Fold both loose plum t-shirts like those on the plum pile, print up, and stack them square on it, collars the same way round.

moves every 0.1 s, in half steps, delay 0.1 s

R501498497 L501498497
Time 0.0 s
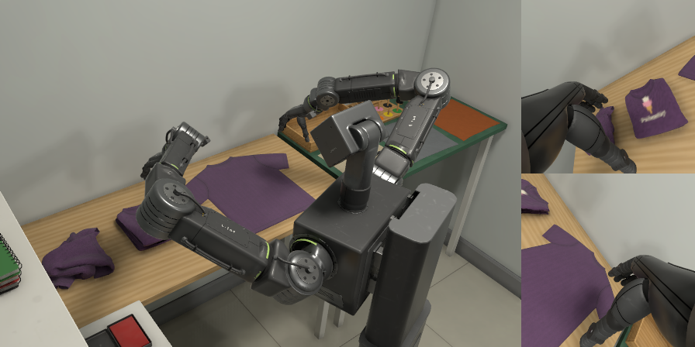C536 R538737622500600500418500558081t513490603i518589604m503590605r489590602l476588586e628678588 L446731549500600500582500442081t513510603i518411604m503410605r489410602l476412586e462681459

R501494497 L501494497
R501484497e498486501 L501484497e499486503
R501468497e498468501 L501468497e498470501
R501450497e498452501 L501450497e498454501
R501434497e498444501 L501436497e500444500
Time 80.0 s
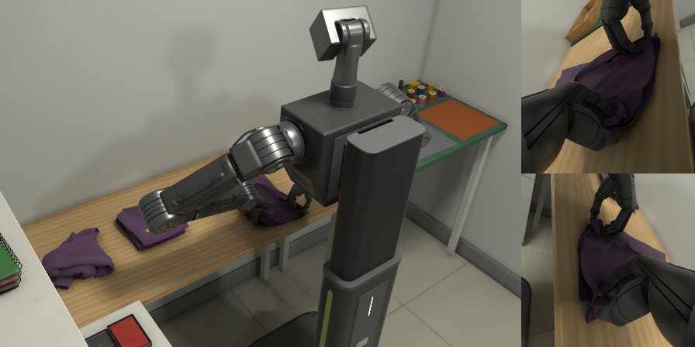C536 R545795600500600500401500510017t512525604i518553605m504556605r489553602l477555592e635740631 L509795583500600500476500403020t513474604i518441606m503442605r489446602l477444592e449729513

Rt501509498i500495499 Lt502479493i500510497m500504498r500502500
Rt500500501i500499500m500500501 Lt503472488i500514496m500506498
Rt500498501r500498500l500498500 L502500499t502481492i500510497m500505499
R501502497t499497501i500499500m500500501r500498500l500498500 L502502499t501492497i500506499m500503500r500502500l500502500
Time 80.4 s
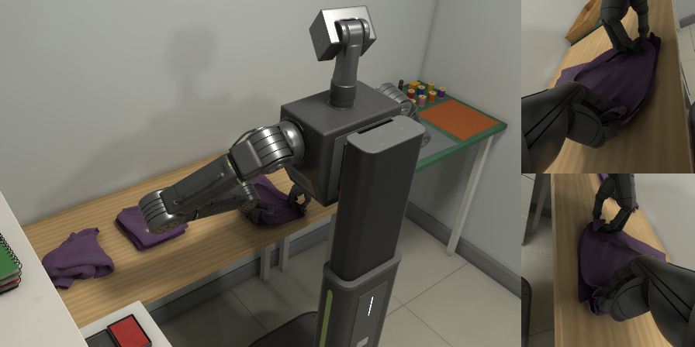C536 R545796600500600500401500510002t514536602i517549604m504552604r489549602l477551592e635740631 L509795583500600500476500403002t513462601i518448604m503446604r489448602l476446592e449729513

Rt499496501r500498500l500498500 Lt501498500i499504499m500501500
L502500499t501501501i499503499r500502500l500502500
R502500499t500497501i500500501r500499500 Lt501502501i499502499r500502500l500502500
Rt500497501i500501501m500501501 Lt500504502i500501500m500500501
Rt500497501m500502501 Lt500504502m500499501
R502498499t500495501i500504500m500503501r500504500l500504500 Lt500508502i500498501m500498501r500497500l500497500
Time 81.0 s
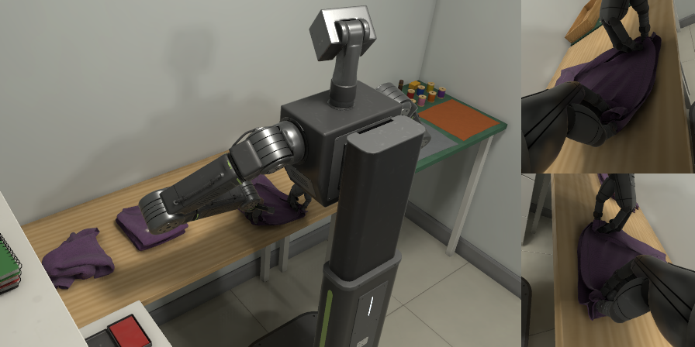C536 R545795600500600500401500510007t513531604i517549605m504552605r489547602l477549592e635740631 L509795583500600500476500403003t513464602i517448604m503448604r489451602l476449592e449729513

R502496499t500493501i500506500m500504501r500508500l500506500 L501498497t500511502i500496501m500496501r500494500l500494500
Rt500493501i500506500r500509500l500506500 Lt500512501r500493500l500493500
Rm500504500l500507500 Li500496501m500496501l501495500
L500498500i500497500m500497500
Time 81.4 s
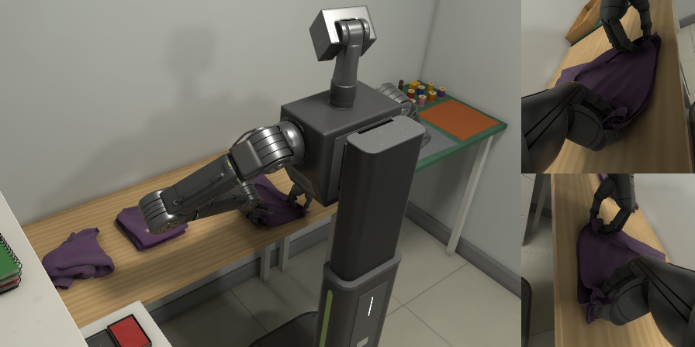C536 R545795600500600500401500510018t513524605i517555605m504555605r489554602l477554592e636740631 L509795583500600500476500403017t513475604i518445605m503445605r489445602l476443592e449729513

Rm500503500
Rm500501500
Rt500497500i500503500m500502500r500503500l500502500 L502500499t500502500i500496500m500496500r500497500l500498500
Lm500498500
R499502498
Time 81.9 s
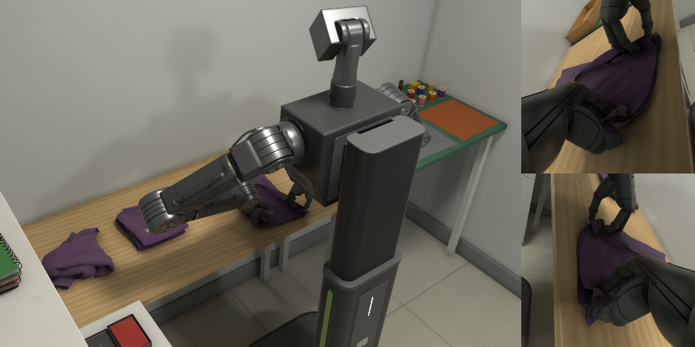C536 R545795600500600500401500510021t513523605i517556605m504557605r489556602l477559592e636740631 L509795583500600500476500403023t513478604i518443605m503443605r489443602l477442592e449729513

Ll500499500
Rt500497500i500502500m500502500r500502500l500503500 L502502499t500503500i500497499m500498500r500498500l500497500
R502502499
R502502499t500497500m500503501r500502500 Li500497500
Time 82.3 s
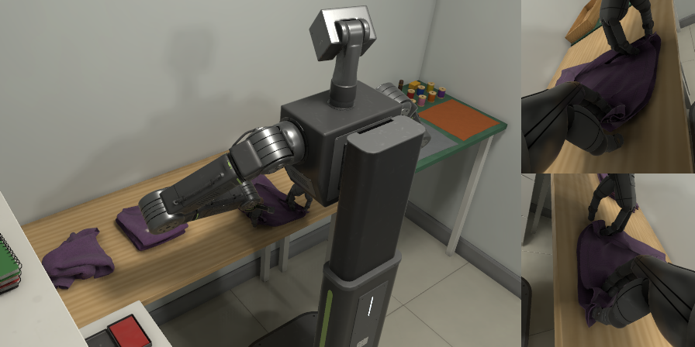C536 R545795600500600500401500510025t513520605i517559605m504558605r489559602l477560592e635740631 L509795583500600500476500403027t512480604i518440605m503441605r489441602l477440592e449729513

R502504499r500502500
Rt500496500i500503500m500505501r500504500l500502500 Lt500502501i500497501m500496501r500497500l500498500
Rt500495500m500506501r500504500
Rr500504500 Lt500502500l500498500
R502500499m499505501 Lm501497500
